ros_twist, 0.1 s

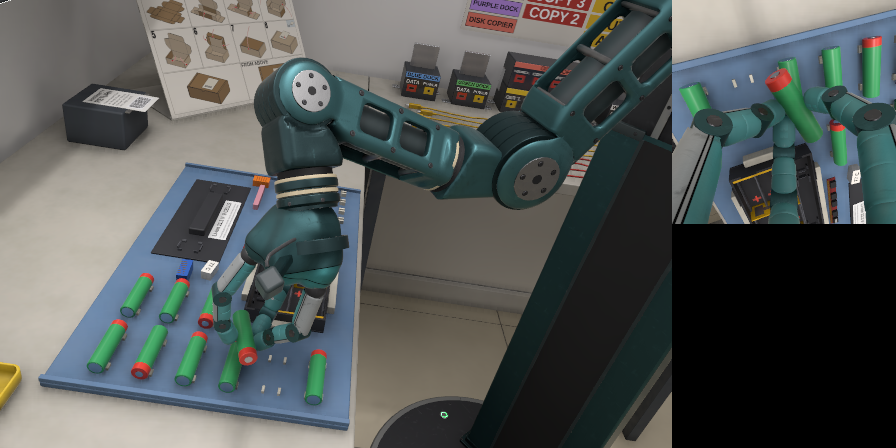R 531 -139 888, 27 -9 -96, 9 -99 12, 12, tips 0 -8 152, 23 13 155, -7 4 152. Base. Camera 769 194 1296, -59 -60 -54, -77 62 14

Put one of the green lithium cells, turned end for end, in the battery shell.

twist: {linear: {x: 0.034, y: -0.116, z: 0.015}, angular: {x: -0.89, y: -0.46, z: 1.24}}
gripper: {position: 0.000}
thumb: {thumb_x: 0.000, thumb_y: 0.000, thumb_z: 0.000}
index: {index_x: 0.000, index_y: 0.000, index_z: 0.000}
middle: {middle_x: 0.000, middle_y: 0.000, middle_z: 0.000}
cmd_vel: {linear: {x: 0.000, y: 0.000}, angular: {z: 0.00}}
